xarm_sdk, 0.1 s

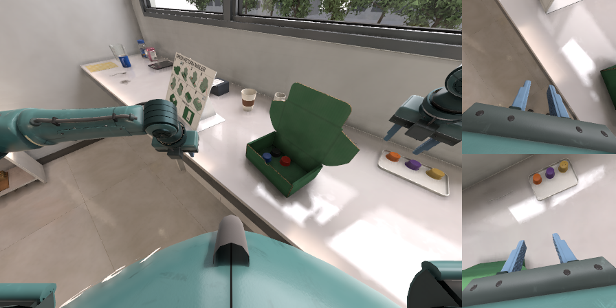R 413 -452 1056, 26 -33 -91, -80 -60 -1, 54. L 464 151 964, 43 6 -90, 2 -100 -5, 34. Base. Head 0 46. Camera 110 0 1324, 70 0 -72, 0 -100 0
right.set_servo_cartesian([412.9, -452.2, 1056.0, -179.2, -24.8, -53.3])
right.set_gripper_position(417)
left.set_servo_cartesian([463.7, 150.9, 964.1, -176.7, -25.5, -0.1])
left.set_gripper_position(263)
base.move(0.0, 0.0, 0.0)
head.move(0.0, 45.8)

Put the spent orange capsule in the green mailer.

right.set_servo_cartesian([440.6, -498.2, 1038.4, -179.3, -26.6, -51.2])
left.set_servo_cartesian([463.7, 150.8, 964.0, -176.7, -25.5, -0.1])
base.move(0.1, 0.1, 0.0)
